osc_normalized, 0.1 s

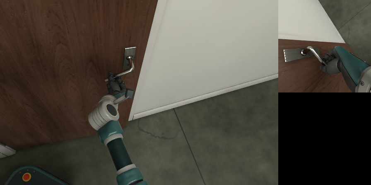R 603 -180 976, 71 68 -18, 35 -57 -74, 9, tips 15 33 125, 21 57 125, 4 57 125, -12 57 121, -28 59 109. Camera 217 -373 1786, 42 9 -90, 44 -89 12

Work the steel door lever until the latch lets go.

[0.003, 0.004, -0.002, 0.000, 0.000, 0.001, 0.96, 0.000, 0.000, 0.000, 0.000, 0.000, 0.000, 0.000, 0.000, 0.000, 0.000, 0.000, 0.000, 0.000, 0.000, 0.000]
